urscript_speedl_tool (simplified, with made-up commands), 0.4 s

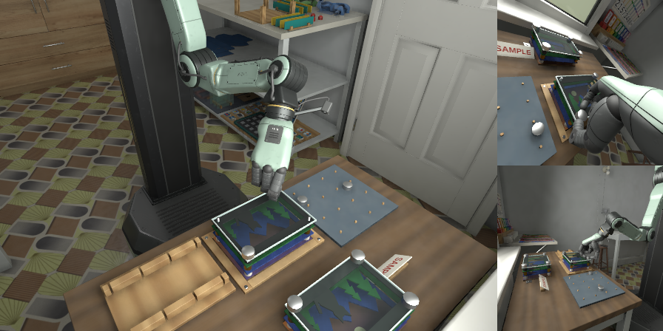R 67 513 570, 0 100 0, -30 0 -95, 13, tips 23 34 128, 24 78 130, 8 54 84, -13 51 75. Base. Camera 1304, 0 61 79, 100 -1 0

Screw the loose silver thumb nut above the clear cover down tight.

speedl(in_tool([0.000, 0.000, 0.000, 0.00, 0.00, 0.00]), a=5)
rq_move(240)
set_thumb([-0.037, 0.013, 0.000])
set_index([0.034, -0.015, 0.000])
set_middle([0.000, 0.000, 0.000])
set_ring([0.000, 0.000, 0.000])
set_base([0.000, 0.000, 0.000])
